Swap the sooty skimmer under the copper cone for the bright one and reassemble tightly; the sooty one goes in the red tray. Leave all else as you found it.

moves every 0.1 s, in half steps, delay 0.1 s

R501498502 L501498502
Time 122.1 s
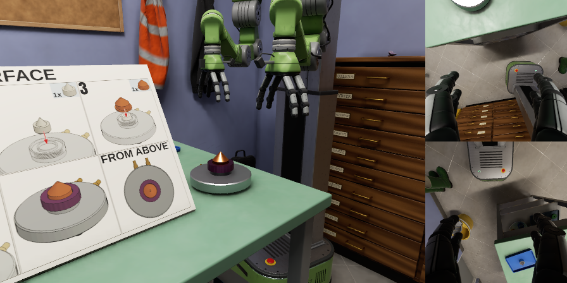C515 R499529526500600500547500412126t518426647i518574647m482574647r482426647e529492592 L546529452499600500453500588126t518574647i518426647m482426647r482574647e579495517

B501499503
B503497510
B506495520
B510492530
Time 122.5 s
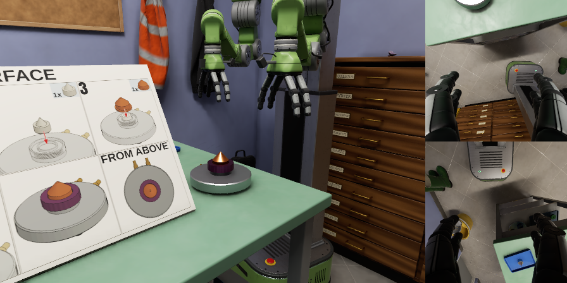C515 R500529525500600500548500412126t518426647i518574647m482574647r482426647e528492592 L548529452499600500452500588126t518574647i518426647m482426647r482574647e579495517

B513489539
B516487548
B519486556
R499500503 B521484564
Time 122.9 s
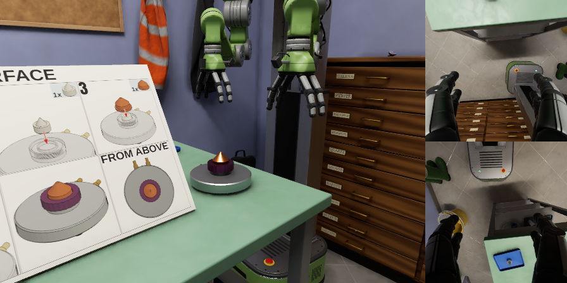C515 R499529517500600500559500419126t518426647i518574647m482574647r482426647e521492587 L556529451499600500441500581126t518574647i518426647m482426647r482574647e580495518

B523482570
B525481575
B527480579
B527479582
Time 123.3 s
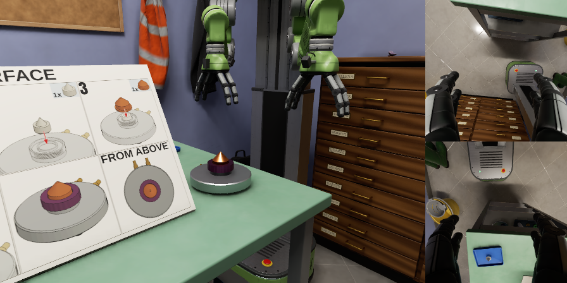C515 R502529503500600500574500433126t518426647i518574647m482574647r482426647e508492577 L571529450499600500426500567126t518574647i518426647m482426647r482574647e580495521

B527479583
B528479583
B528479582
B527480580
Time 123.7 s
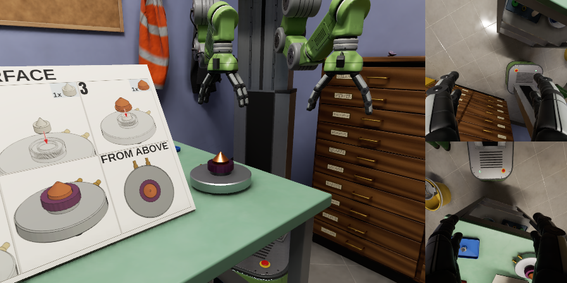C515 R508529488500600500588500453126t518426647i518574647m482574647r482426647e497492562 L588529454499600500412500547126t518574647i518426647m482426647r482574647e580495525

B525481576
B524482571
B521484564
B519485558
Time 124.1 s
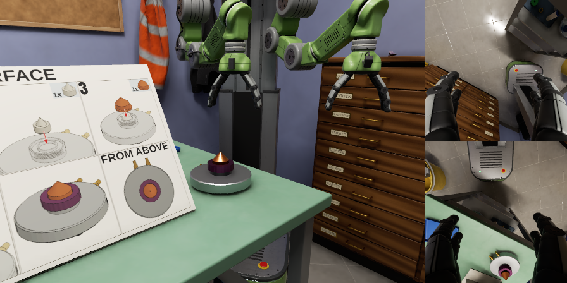C515 R517529476500600500596500473126t518426647i518574647m482574647r482426647e490492545 L603529460500600500404500527126t518574647i518426647m482426647r482574647e579495528

B516487550
B514489542
B510492532
B507494522
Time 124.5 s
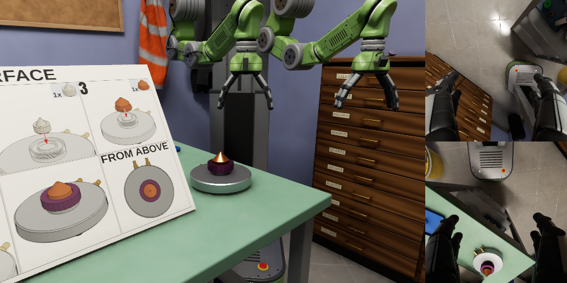C515 R524529470500600500599500487126t518426647i518574647m482574647r482426647e487492534 L611529466500600499401500513126t518574647i518426647m482426647r482574647e578495530

B504497512
hold
hold
hold
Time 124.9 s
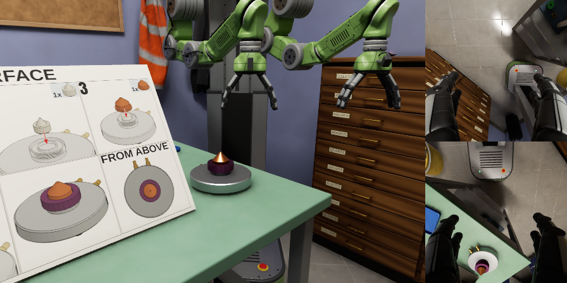C515 R526529469500600500600500490126t518426647i518574647m482574647r482426647e487492530 L613529467500600499400500510126t518574647i518426647m482426647r482574647e578495530

hold
hold
R491500482500514500500t500503500i500498500m500498500r500502500
R483502464499530498500t500508500i500492500m500492500r500508500
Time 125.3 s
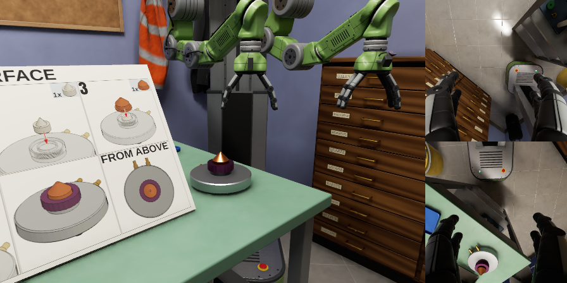C515 R526529469500600500599500489126t518426647i518574647m482574647r482426647e487492530 L613529467500600499400500510126t518574647i518426647m482426647r482574647e578495530

R477502449499536498500t500512500i500488500m500488500r500512500
R474502439500536500500t500511500i500489500m500489500r500511500
R470502430498536501500t500508500i500489500m500489500r500511500e506492452
R469502428498536501500t500506500i500489500m500489500r500511500e502484452
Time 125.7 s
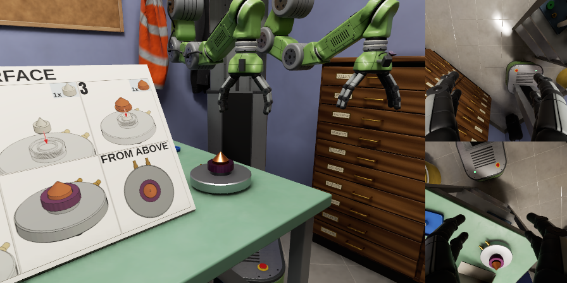C515 R521530457500600501593500464106t518439647i518561647m482561647r482439647e489493523 L613529467500600499401500510126t518574647i518426647m482426647r482574647e578495530

R470502426497536499500t500504500i500489500m500489500r500511500e501480450
R469502424497538499500t500505500i500489500m500489500r500511500e501486445
R469502424497536499500t500507500i500489500m500489500r500511500e500488441
R468502426497536499500t500508500i500490500m500490500r500510500
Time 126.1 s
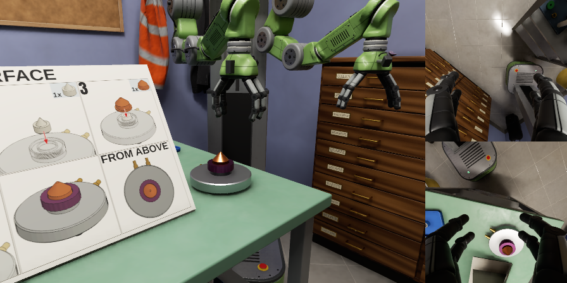C515 R515531440500600501580501440087t518445647i518548647m482548647r482452647e489489511 L613529467500600499400500510126t518574647i518426647m482426647r482574647e578495530

R467502425497536499500t500509500i500496500m500496500r500504500
R469502424497536499500t500509500i500497500m500497500r500503500
R472502429497536499500t500500499
R473502435497538499500t500504499i500486498m500486498r500514498
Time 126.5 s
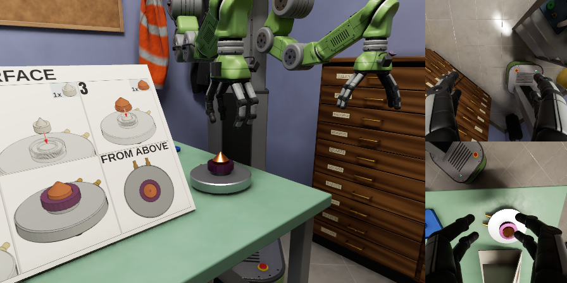C515 R509532424500600501562501421070t518456647i518542647m482542647r482458647e489487498 L613529467500600499400500510126t518574647i518426647m482426647r482574647e578495530

R476502447497536499500t500501500i500499500m500499500r500501500
R480500458497536499500t500507500i500493499m500493499r500507499
R487500471497536499500t500503500i500506500m500506500r500494500
R492500481497534499500t500502500i500504500m500504500r500496500
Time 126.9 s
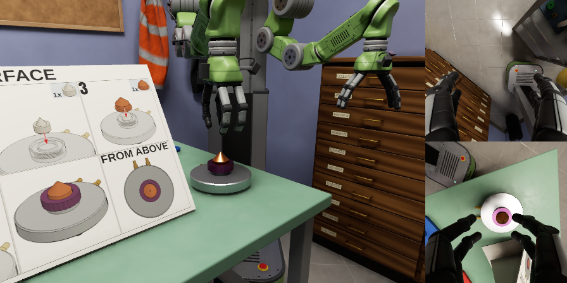C515 R504533413500600501539501408060t518459647i518535646m482535646r482465646e488484487 L613529467500600499401500510126t518574647i518426647m482426647r482574647e578495530

R495500491498522501500
R497498499498508501500
hold
hold
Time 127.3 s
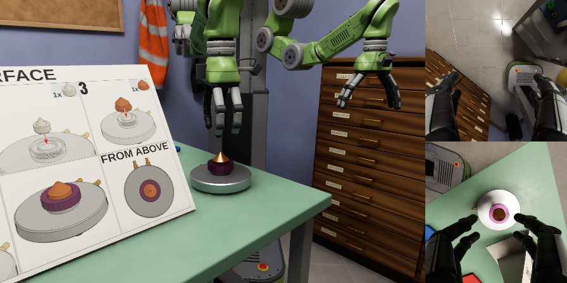C515 R504533410500600500526500403064t518460647i518540647m482540647r482461647e488483485 L613529467500600499400500510126t518574647i518426647m482426647r482574647e578495530

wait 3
R497498504
R496498505
hold
hold
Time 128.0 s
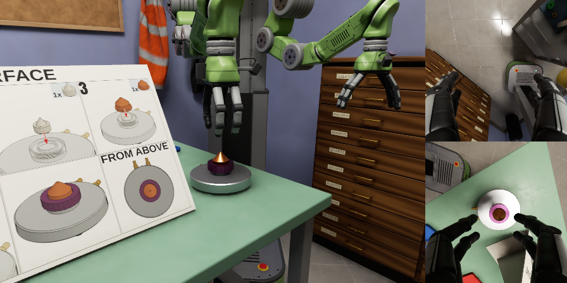C515 R504533411500600500526500404064t518460647i518540647m482540647r482460647e488483485 L613529467500600499400500510126t518574647i518426647m482426647r482574647e578495530

R499498503
hold
R498510501500504500500
R498528496500512500500
R498546492500518500500
R497560490499520498500
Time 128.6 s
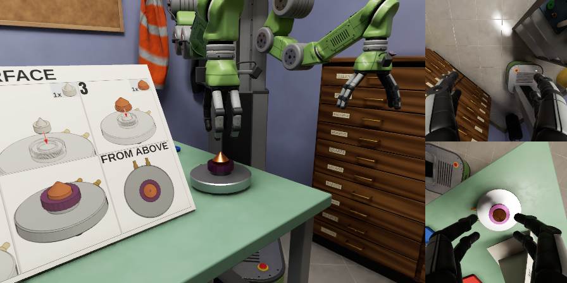C515 R504536410500600500523500403064t518460647i518540647m482540647r482460647e488485485 L613529467500600499400500510126t518574647i518426647m482426647r482574647e578495530

R497564495499518498500
R499554498497518499500
R498538501497520499500
R499526503498520501500
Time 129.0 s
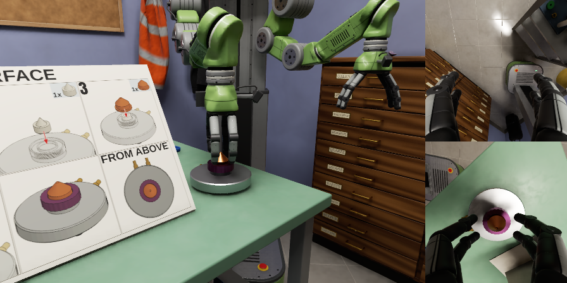C515 R504548408500600501509501400064t518460647i518540647m482540647r482460647e488489484 L613529467500600499400500510126t518574647i518426647m482426647r482574647e578495530

R499516503498514501500t500506500i500494500m500494500r500506500
R499510503t500511500i500489500m500489500r500511500
R497504504499502498500t500512500i500488500m500488500r500512500
Rt500501500i500498500m500498500r500502500
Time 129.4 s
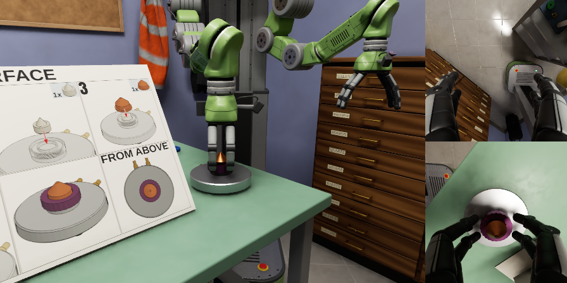C515 R504552408500600500499500400055t518465647i518535647m482535647r482465647e488491484 L613529467500600499400500510126t518574647i518426647m482426647r482574647e578495530

Rt500507498i500489497m500489497r500511497
Rt500516495i500476492m500474492r500524492
Rt500526491i500464486m500463486r500536486
Rt500523492
hold
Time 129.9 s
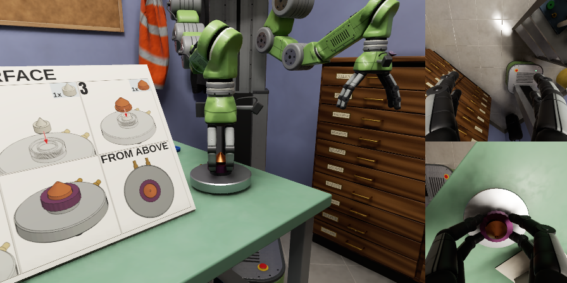C515 R503553408500600500498500400041t519472646i518529646m482529646r482471646e487491485 L613529467500600499400500510126t518574647i518426647m482426647r482574647e578495530

R499498503
R499498503500494500500
R499498503500454500500
R499498503500412500500
R499498503500390500500
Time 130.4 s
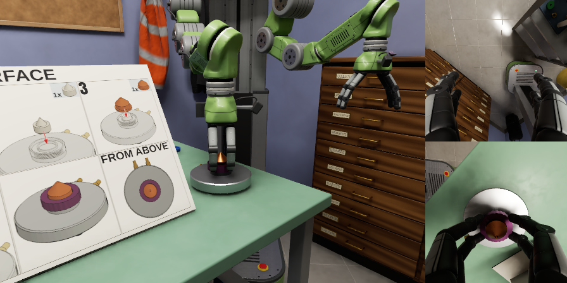C515 R503553408500600500511500401040t519472646i518528646m482529646r482471646e488491484 L613529467500600499400500510126t518574647i518426647m482426647r482574647e578495530

R499498503500386500500e501480497 Le501502497
R499498503500384500500
R499498503500384500500
R499498503500384500500
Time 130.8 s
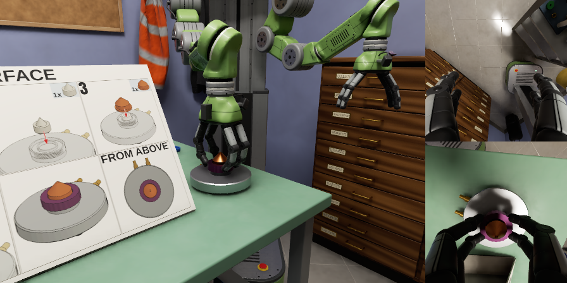C515 R503553408500600500580500440041t519472646i518528646m482529646r482471646e488488484 L613529467500600499400500510126t518574647i518426647m482426647r482574647e578495530

R499498503500384500500
R499498503498384501500
R499498503498386501500
R499498503500386500500
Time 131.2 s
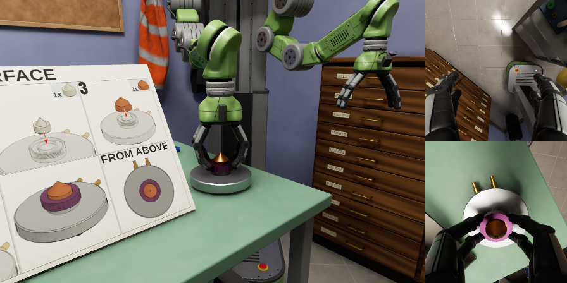C515 R503553408500600500598500520041t519472646i518528646m482529646r482471646e487486484 L613529467500600499400500510126t518574647i518426647m482426647r482574647e578495530

R501498502500386500500
R501498502498386501500
R500498504498384501500
R500498504500384500500
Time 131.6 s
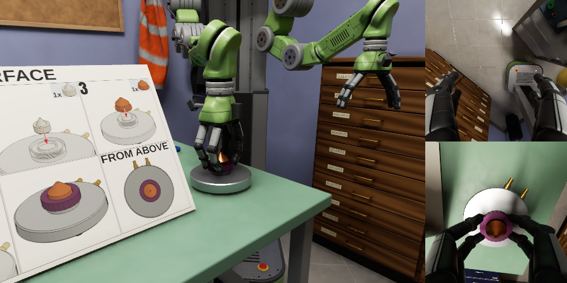C515 R503553408500600500552500586041t519472646i518528646m482529646r482471646e487484484 L613529467500600499400500510126t518574647i518426647m482426647r482574647e578495530

R499498503500386500500e501498497
R500498504498386501500
R500498504498386501500e502500499
R500498504500386500500
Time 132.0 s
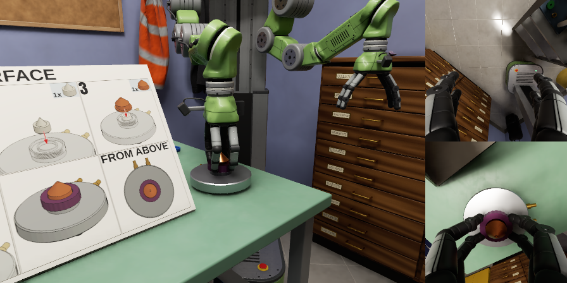C515 R503553408500600500471500596041t519472646i518528646m482529646r482471646e488483484 L613530467500600500400500510126t518574647i518426647m482426647r482574647e578495530

R500498504500386500500e501494497
R500498504499386498500e500504500
R500498504499384498500
R500498504500384500500e501502497
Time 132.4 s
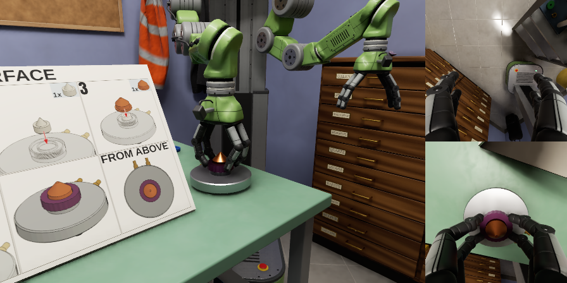C515 R503553408500600500410500543041t519472646i518528646m482529646r482471646e488482484 L613529467500600500400500510126t518574647i518426647m482426647r482574647e578495530

R500498504500386500500
R500498504499386498500i501467487m501467487r501533487
R499498503499392498500t499517495i501475492m501474492r501526492e499498498
R499498503500418500500t500506498i500491498m500491498r500509498
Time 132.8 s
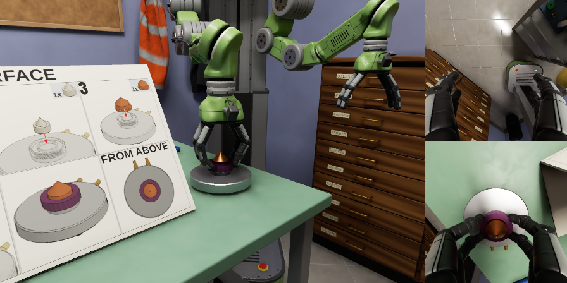C515 R503552408500600500408500461041t519472646i518528646m482529646r482471646e488481484 L613529467500600500400500510126t518574647i518426647m482426647r482574647e578495530

R499498503500448500500t500499500i500501500m500501500r500499500
R499498503500476500500t500499500i500501500m500501500r500499500
R499498503499492498500t500498500i500501500m500501500r500499500
Rt500498500i500501500m500501500r500499500
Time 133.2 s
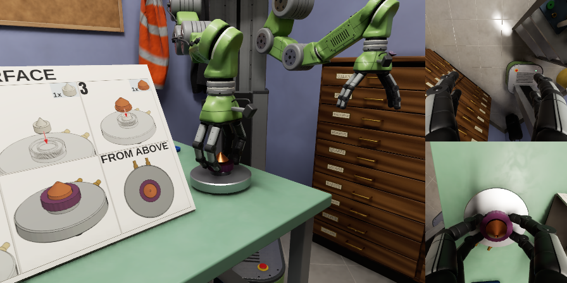C515 R504552408500600500432500426045t519470646i518531646m482531646r482469646e488481484 L613529467500600499400500510126t518574647i518426647m482426647r482574647e578495530

Rt500494500i500505500m500505500r500495500
Rt499494500i500506500m500506500r500493500
Rm500506500
R499498503500508500500m500503500
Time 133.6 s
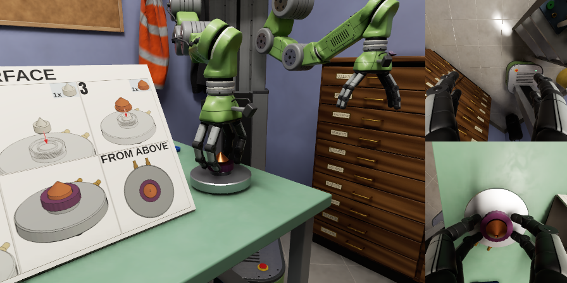C515 R504552408500600500433500426054t519465646i518535646m482535646r482466646e488481484 L613529467500600499400500510126t518574647i518426647m482426647r482574647e578495530

R497498504500544500500t500499501i500501501r500499501
R497498504500584500500
R497498504500604500500m500499500
R499500503500608500500
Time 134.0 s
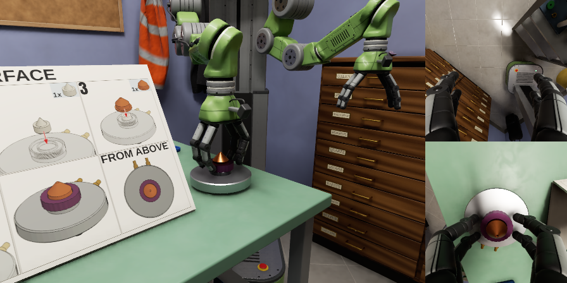C515 R504552408500600500413500450059t519463647i518538647m482538646r482462647e488482484 L613529467500600499400500510126t518574647i518426647m482426647r482574647e578495530

R498500501500608500500
R499498503500608500500
R499498503500608500500
R499498503500606500500
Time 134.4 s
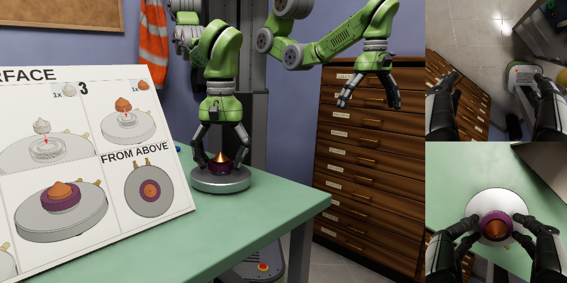C515 R504552408500600500403500526059t519463647i518537647m482537646r482462647e488486484 L613529467500600499400500510126t518574647i518426647m482426647r482574647e578495530

R496498502500606500500
R497498504500608500500
R499498503500608500500
R499498503500606500500
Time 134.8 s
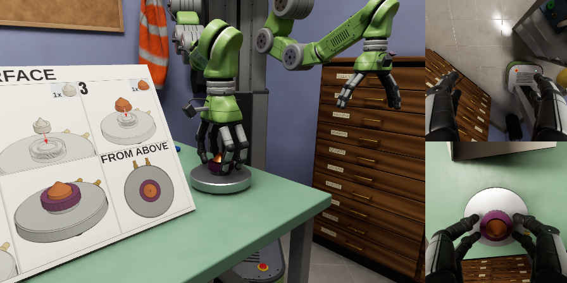C515 R503552408500600500450500587059t519463647i518537647m482537646r482462647e488488484 L613529467500600499400500510126t518574647i518426647m482426647r482574647e578495530

R499498503500608500500
R499500503500608500500
R499498503500608500500
R497498504500606500500
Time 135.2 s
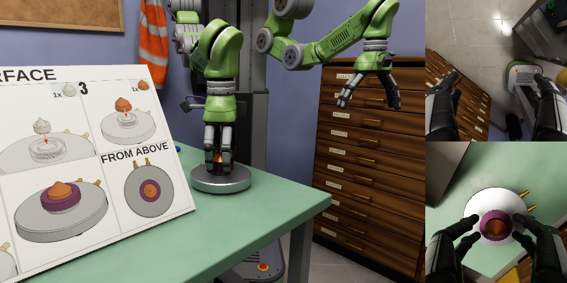C515 R504552408500600500526500596059t519463647i518537647m482537646r482462647e488491484 L613529467500600499400500510126t518574647i518426647m482426647r482574647e578495530

R496498502499606498500
R498498501499608498500
R499498503500608500500
R499498503500608500500
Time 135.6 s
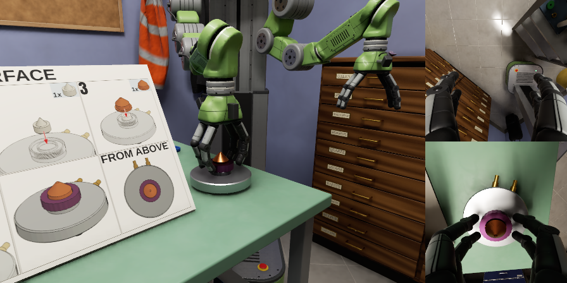C515 R504552408500600500587500550059t519463647i518537647m482537646r482462647e488493484 L613529467500600499400500510126t518574647i518426647m482426647r482574647e578495530

R499498503500608500500
R499498503502606499500
R497500504502606499500
R497500504500604500500t500503500i500497500m500497501r500503500
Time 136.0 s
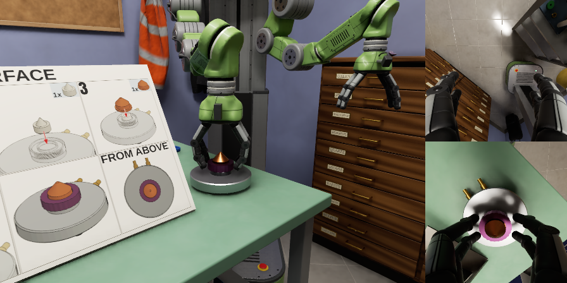C515 R504552408500600500596500474059t519463647i518537647m482537646r482462647e488494484 L613529467500600499400500510126t518574647i518426647m482426647r482574647e578495530

R498498501498580501500t500509500i500491500m500492501r500509500
R499496503499552498500t500512500i500488500m500488500r500512500
R497498504499524498500t500507498i500490498m500490498r500510498
R499498503500508500500t500514496i500480494m500480494r500521494
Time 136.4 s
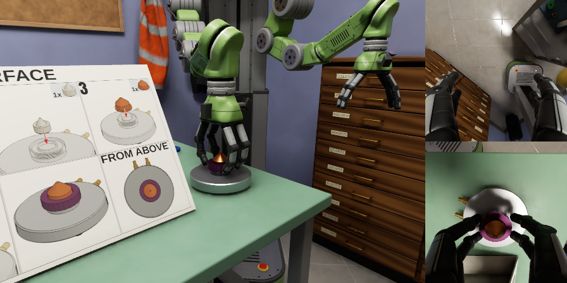C515 R504552408500600500566500424046t519469647i518531647m482531647r482468647e488494484 L613529467500600499400500510126t518574647i518426647m482426647r482574647e578495530

Rt500523491i500468487m500467487r500533487
Rt500524491i500466486m500465486r500535486
hold
Rt499523492i500468488
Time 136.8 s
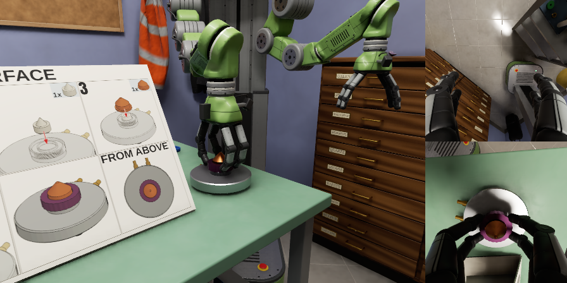C515 R504553408500600500563500422041t520472646i518528646m482529646r482470646e488494484 L613529467500600499400500510126t518574647i518426647m482426647r482574647e578495530

R499496503500474500500
R499496503500430500500
R499496503500398500500
R499496503499388498500
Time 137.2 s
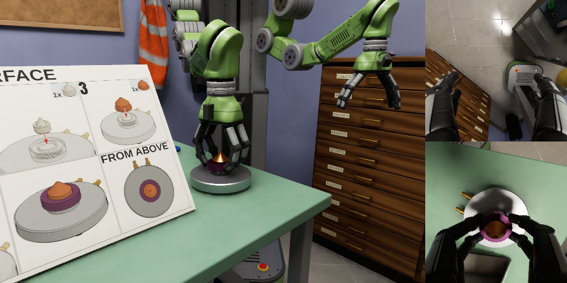C515 R504553408500600500584500447040t520472646i518528646m482529646r482470646e488494484 L613529467500600499400500510126t518574647i518426647m482426647r482574647e578495530

R498496501499386498500
R498496501500386500500
R499496503498386501500
R501496502498386501500
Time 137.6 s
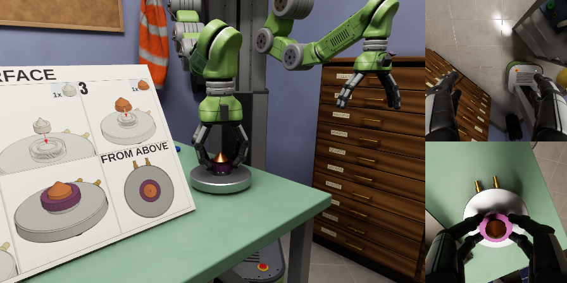C515 R503553409500600500597500526040t520472646i518528646m482529646r482470646e488493484 L613529467500600499400500510126t518574647i518426647m482426647r482574647e578495530

R501496502500386500500
R501496502500384500500
R501496502498384501500
R501496502498386501500e499484498
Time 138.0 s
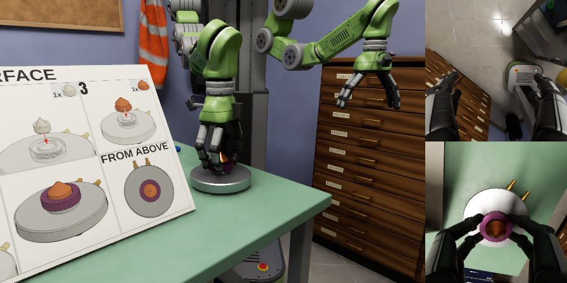C515 R503552408500600500545500589040t520472646i518528646m482529646r482470646e488492484 L613529467500600499401500510126t518574647i518426647m482426647r482574647e578495530

R501496502500386500500
R501496502499386498500
R501496502499386498500
R502496504498386501500
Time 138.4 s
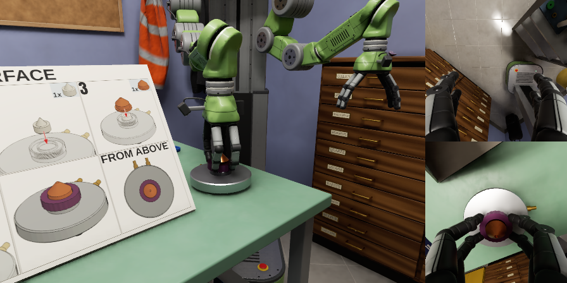C515 R503552408500600500465500594040t520472646i518528646m482529646r482470646e488489484 L613529467500600499401500510126t518574647i518426647m482426647r482574647e578495530

R502496504498386501500
R502496504500384500500
R502496504500384500500
R502496504499386498500
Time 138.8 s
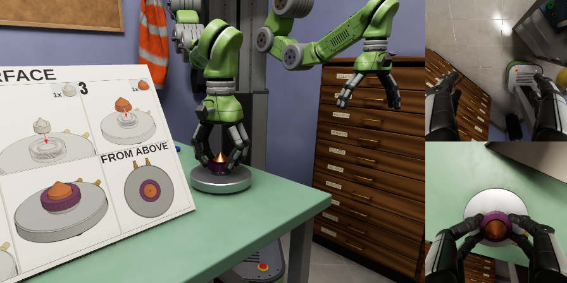C515 R503552408499600500407499536040t520472646i518528646m482529646r482470646e488487484 L613529467500600500400500510126t518574647i518426647m482426647r482574647e578495530

R502496504499404498500t499511497i501483496m501482495r501518495
R500496504500434500500t500499500i500499500m500499500r500500501
R500498504500462500500i500501500m500501500r500499500
Rt500499500i500501500m500501500r500499500
